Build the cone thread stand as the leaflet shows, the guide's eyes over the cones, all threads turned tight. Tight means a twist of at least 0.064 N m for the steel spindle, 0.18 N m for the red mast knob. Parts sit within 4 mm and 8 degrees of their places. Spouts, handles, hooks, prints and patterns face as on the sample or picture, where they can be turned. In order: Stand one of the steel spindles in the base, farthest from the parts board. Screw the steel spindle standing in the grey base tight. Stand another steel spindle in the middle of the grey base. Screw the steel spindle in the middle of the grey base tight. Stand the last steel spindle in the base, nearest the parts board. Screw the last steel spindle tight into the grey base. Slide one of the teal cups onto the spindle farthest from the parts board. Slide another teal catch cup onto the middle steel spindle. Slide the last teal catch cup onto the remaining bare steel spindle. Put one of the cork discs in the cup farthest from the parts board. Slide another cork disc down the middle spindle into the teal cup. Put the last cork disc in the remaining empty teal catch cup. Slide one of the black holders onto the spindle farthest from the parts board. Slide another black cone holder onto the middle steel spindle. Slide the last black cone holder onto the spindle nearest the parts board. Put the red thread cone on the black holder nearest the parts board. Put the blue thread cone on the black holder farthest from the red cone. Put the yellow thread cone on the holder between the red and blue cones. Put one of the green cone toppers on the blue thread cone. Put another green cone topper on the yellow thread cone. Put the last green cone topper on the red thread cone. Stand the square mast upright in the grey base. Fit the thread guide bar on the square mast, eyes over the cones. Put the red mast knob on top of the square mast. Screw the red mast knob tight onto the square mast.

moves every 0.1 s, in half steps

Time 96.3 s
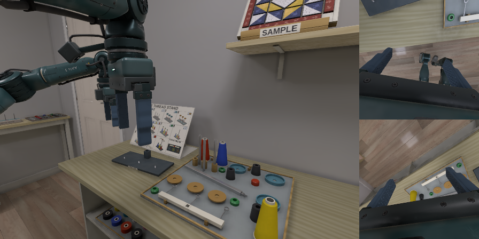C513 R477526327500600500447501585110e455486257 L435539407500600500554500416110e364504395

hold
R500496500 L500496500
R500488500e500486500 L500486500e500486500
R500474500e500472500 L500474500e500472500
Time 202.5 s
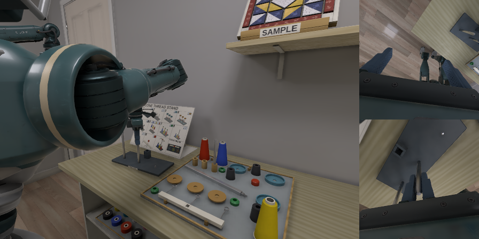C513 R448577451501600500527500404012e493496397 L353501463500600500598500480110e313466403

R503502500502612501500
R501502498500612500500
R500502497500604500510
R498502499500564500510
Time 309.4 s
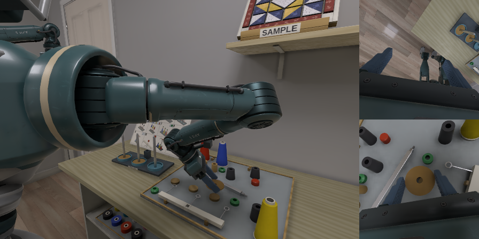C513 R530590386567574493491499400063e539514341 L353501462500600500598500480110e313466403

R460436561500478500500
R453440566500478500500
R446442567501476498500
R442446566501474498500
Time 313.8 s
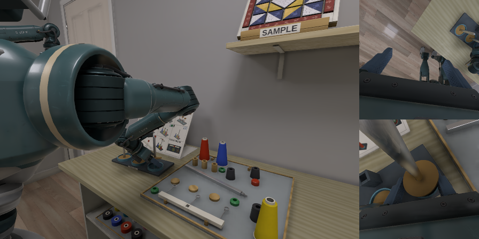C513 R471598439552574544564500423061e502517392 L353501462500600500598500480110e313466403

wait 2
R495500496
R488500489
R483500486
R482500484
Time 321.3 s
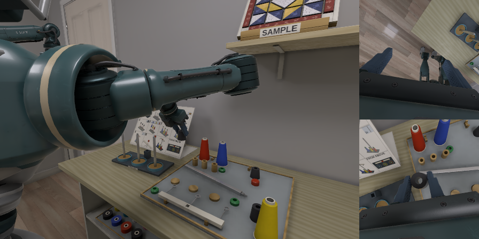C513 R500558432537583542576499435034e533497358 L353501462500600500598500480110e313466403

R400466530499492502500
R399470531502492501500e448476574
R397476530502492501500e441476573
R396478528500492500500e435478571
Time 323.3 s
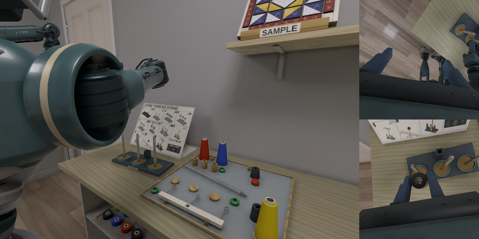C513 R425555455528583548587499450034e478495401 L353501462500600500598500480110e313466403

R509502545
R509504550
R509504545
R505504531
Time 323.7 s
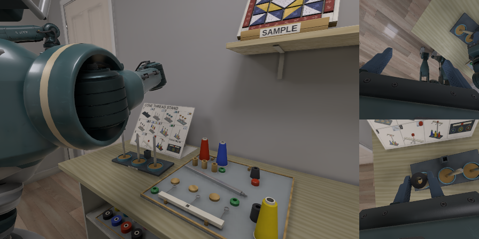C513 R426556465529583548586499450034e476497402 L353501462500600500598500480110e313466403

R502506515
R502512504
R500518500
R500522500
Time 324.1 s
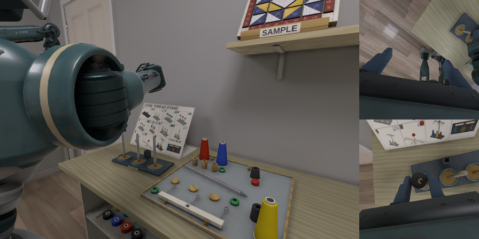C513 R427559466529583548587499450034e475499402 L353501462500600500598500480110e313466403

R500528500
R500542500
R499558502
R499572502
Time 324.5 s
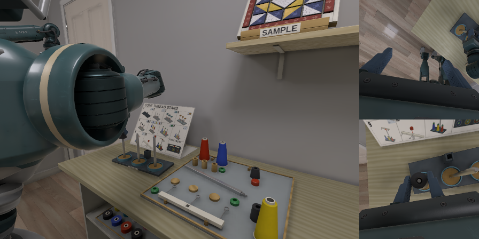C513 R427569466529583548587499450034e474503403 L353501462500600500598500480110e313466403

R500580503
R500586503
R500586503
R500580503
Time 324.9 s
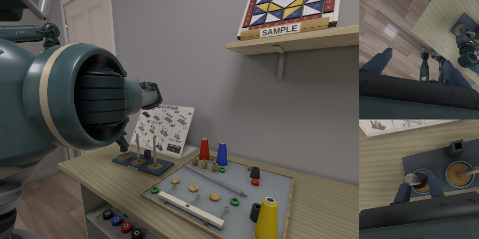C513 R427588466529583548587499450034e471514403 L353501462500600500598500480110e313466403

R500568503
R500542503
R500516503
hold
hold
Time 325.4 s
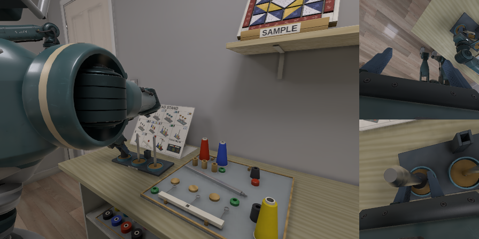C513 R427594466529583548587499450034e470519403 L353500462500600500598500480110e313466403

R500518503
R500524503
hold
hold
hold
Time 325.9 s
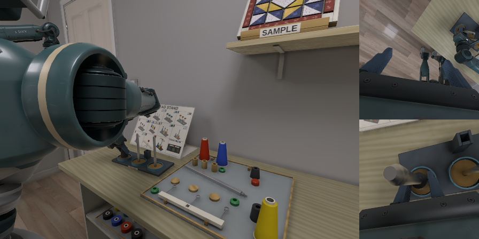C513 R427594466529582549587499450034e469519403 L353500462500600500598500480110e313466403

R500530503
R500536503
hold
hold
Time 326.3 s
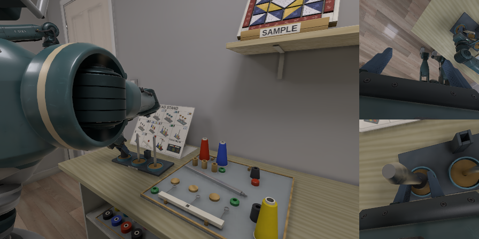C513 R427594466530582549586499450035e469520403 L353500462500600500598500480110e313466403

hold
R499540502493498505500
R499544502
R499542502
hold
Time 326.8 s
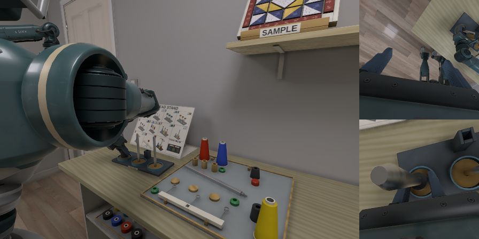C513 R427596466529582548586499450037e469521403 L353500462500600500598500480110e313466403

hold
R497514500e500498500
R497502500496500505510e500490503
R497500500497500503507
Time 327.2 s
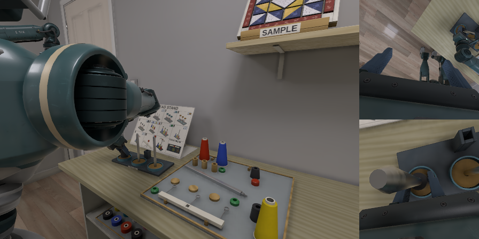C513 R427596466529583547586499450036e469519403 L353501462500600500598500480110e313466403

hold
hold
hold
hold
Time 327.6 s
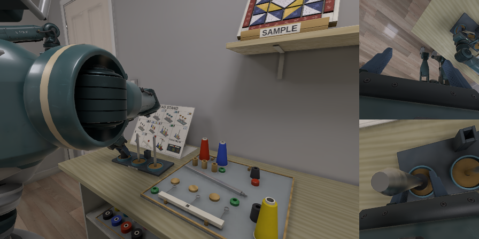C513 R426596466528584547587499450043e469519403 L353500462500600500598500480110e313466403

R500496500
R501480498
R501462498
R502458501
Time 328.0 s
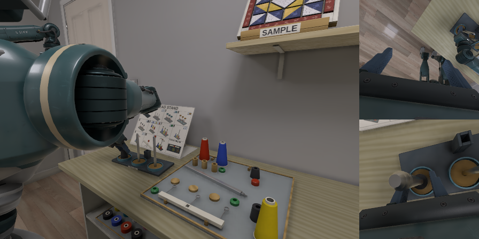C513 R426591466528583547587500450043e470517403 L353501462500600500598500480110e313466403

R500468500
R502482501
hold
hold
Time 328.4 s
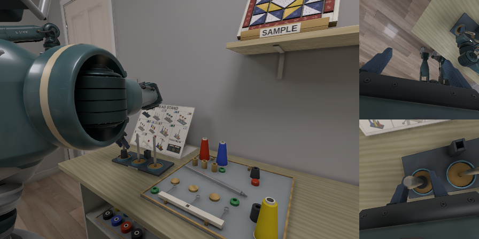C513 R427587466528584547586499450043e471514403 L353501462500600500598500480110e313466403

R498502499500500500473
hold
hold
R500500500
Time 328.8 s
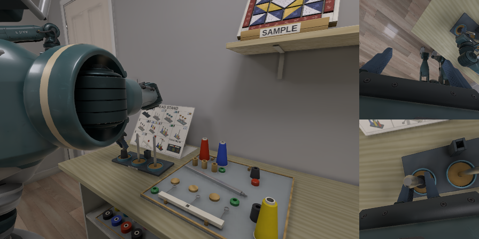C513 R427587466528584547586499450019e471514403 L353501462500600500598500480110e313466403

hold
hold
hold
R500506500
R500512500
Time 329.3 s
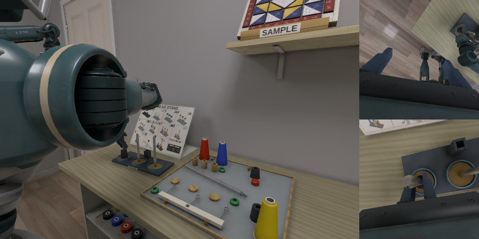C513 R427588466528584547586499450016e471514403 L353501462500600500598500480110e313466403

R500518500
R500522500
R500524500
R502530501
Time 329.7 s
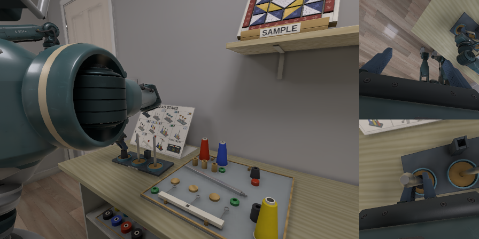C513 R426589466529583548586500450016e470516403 L353500462500600500598500480110e313466403

R500532500
hold
hold
R500516500
R500502500495500503524
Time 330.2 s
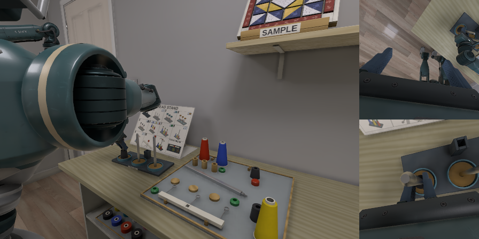C513 R426589466529583548586499450016e470516403 L353501462500600500598500480110e313466403

R502500501
hold
hold
hold
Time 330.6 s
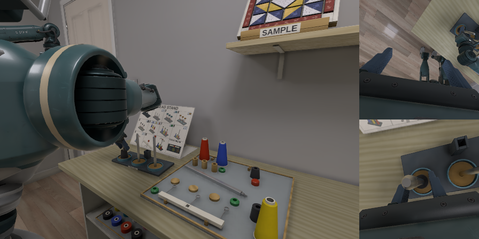C513 R426589466528584547586499450040e471516403 L353501462500600500598500480110e313466403

R500500500
R500496500
R500482500
R500466500
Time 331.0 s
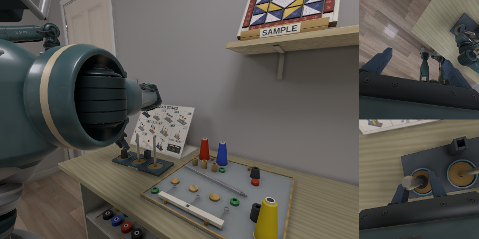C513 R427587466528584547586499450040e471515403 L353501462500600500598500480110e313466403

R498444499
R498426499
R500408500
R507400498
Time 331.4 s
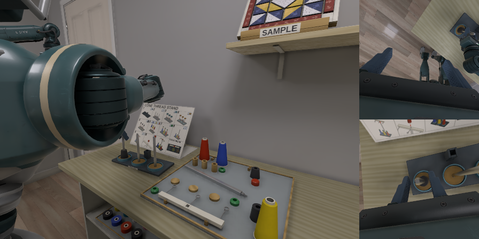C513 R426572466528584547586499450040e474506403 L353501462500600500598500480110e313466403

R535412488
R567438478500502500500
R592466474500506500500e582464473
R600486470500506500513e587478467
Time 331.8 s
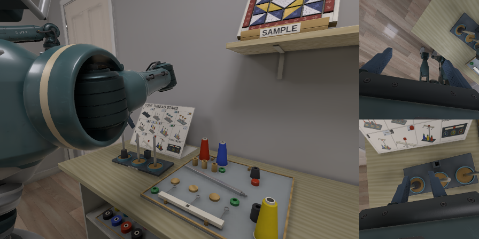C513 R439558462529584546585500448040e487497399 L353501462500600500598500480110e313466403

R604500469500506500500e589492461
R604506469500506500500e586498456
R606510470500508500500e583500450
R604512469e574502448
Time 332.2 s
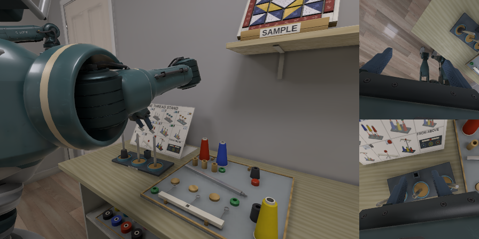C513 R462558455530584545583500444053e506496390 L353501462500600500598500480110e313466403

R604514469498506499500
R604516469500508497500
R604516469501508498500
R604518469500506500500
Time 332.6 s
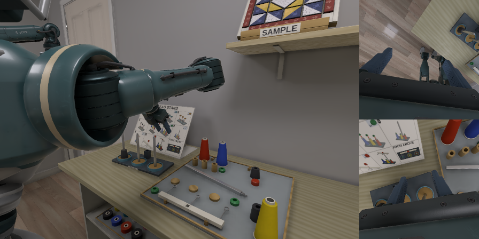C513 R484562448533584544580500440053e521498376 L353501462500600500598500480110e313466403

R604520469500506500500e555508428
R603522467500506500500e546506429
R601520469500506500500
R603520470500506500500
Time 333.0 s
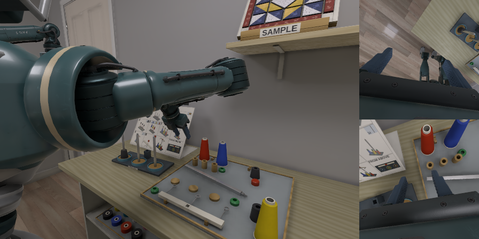C513 R506566441535584542578500437053e532500361 L353501462500600500598500480110e313467403

R604524469500506500500
R604526469501506498500
R603524470501506498500e521510436
R601524469500506500500e516508442
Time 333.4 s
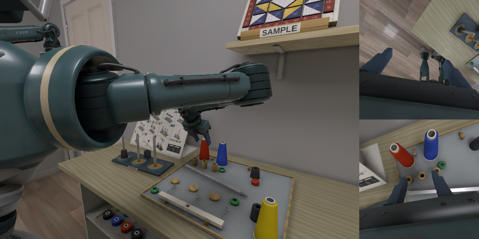C513 R529571435536584541575500434053e538504346 L353500462500600500598500480110e313466403

R601524469500506500500e511508451
R601528469501508498500
R601526469501506498500
R601528469500506500500
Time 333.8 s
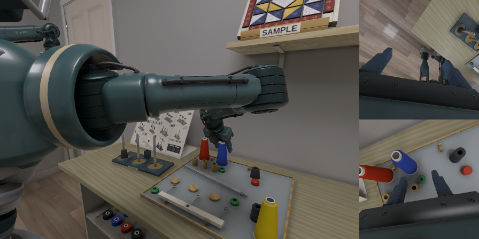C513 R551577428539583540572500430053e540506336 L353501462500600500598500480110e313466403

R601526469500506500500
R599528469501506498500
R590526473501506498500
R578524478
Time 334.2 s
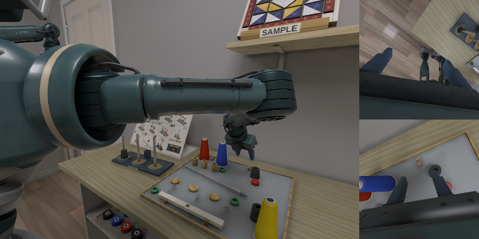C513 R572583421540583538569500427053e540509331 L353501462500600500598500480110e313466403

R557518483500504500500
R537514488
R518506495
R506502500
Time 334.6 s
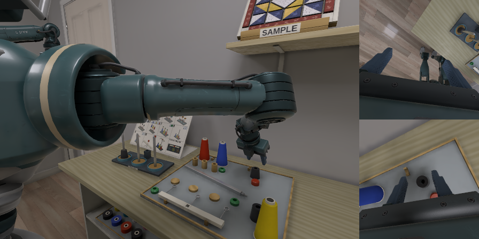C513 R581586418541583538567500426053e540510332 L353501462500600500598500480110e313466403

hold
R500500500
R500502500
R500512497
R498524496500502497500
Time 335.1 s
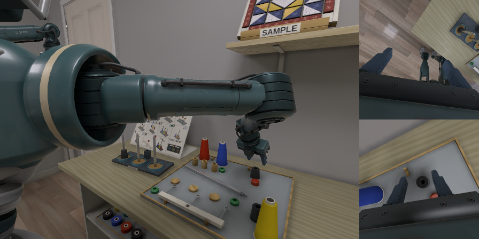C513 R581587418541583538567500426053e540510332 L353501462500600500598500480110e313466403

R498536496e501500517
R498544499
R502538501500500500500
R500532500
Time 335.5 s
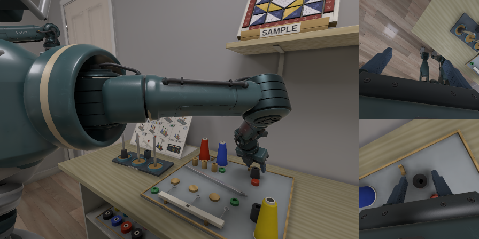C513 R581595418542583537567499426053e540511336 L353501462500600500598500480110e313466403

R500518500
R500510500
hold
hold
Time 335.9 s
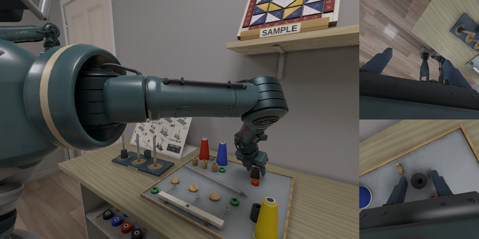C513 R581598418542583537567499426053e540511337 L353501462500600500598500480110e313466403

R500500500500500500460
R500500500500500500460
R500500500500500500460
R500500500500500500460
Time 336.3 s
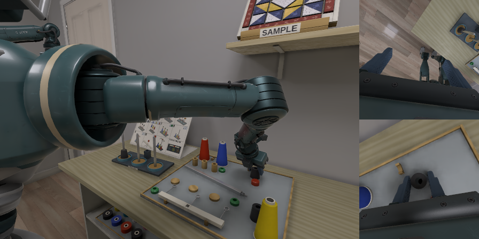C513 R581598418542583537567499426036e540512337 L353501462500600500598500480110e313466403

hold
hold
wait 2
R500488500
R497474500
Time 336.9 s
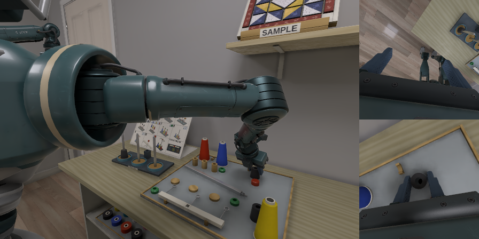C513 R581597418542583537567499426035e540511337 L353501462500600500598500480110e313466403

R486458501
R469450505
R447444509
R429442512
